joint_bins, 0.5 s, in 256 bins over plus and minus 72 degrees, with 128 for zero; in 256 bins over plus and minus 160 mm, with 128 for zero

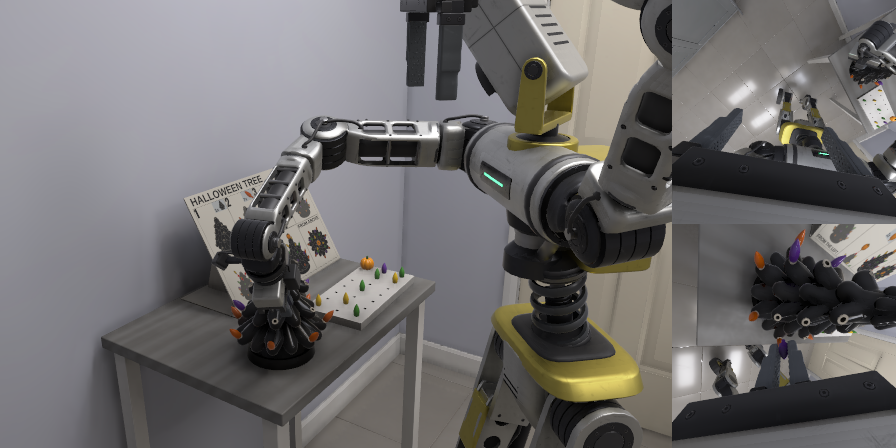R joints 93 11 -113 77 -81 104 -103, 432 -133 158, -25 -51 -82, -16 -82 55, 12. L joints -8 145 56 89 -28 113 -133, 280 195 591, 0 0 -100, 0 -100 0, 110. Torso joints 465. Base. Camera 480 864 669, -13 -93 -34, -99 14 0

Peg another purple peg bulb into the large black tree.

124 125 126 115 123 127 119 1 128 128 128 129 128 128 128 255 129 128 128 128
